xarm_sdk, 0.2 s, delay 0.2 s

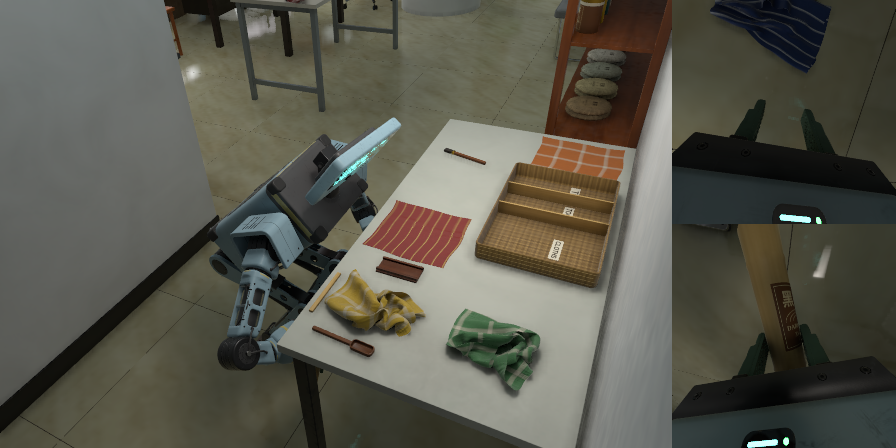R 289 -280 265, -18 0 -98, 93 34 -17, 44. L 423 203 155, 34 1 -94, 0 -100 -1, 51. Base. Camera 1031 -1295 1825, -41 69 -60, 88 47 -7
right.set_servo_cartesian([288.8, -279.7, 264.6, -170.4, -3.6, 109.5])
right.set_gripper_position(338)
left.set_servo_cartesian([423.1, 203.4, 155.5, -179.6, -19.8, -0.4])
left.set_gripper_position(393)
base.move(0.0, 0.0, 0.0)

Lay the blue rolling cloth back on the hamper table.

right.set_servo_cartesian([289.0, -279.5, 265.2, -170.4, -3.6, 109.5])
right.set_gripper_position(292)
left.set_servo_cartesian([423.0, 203.5, 155.4, -179.7, -19.8, -0.3])
base.move(25.8, -34.7, 0.0)
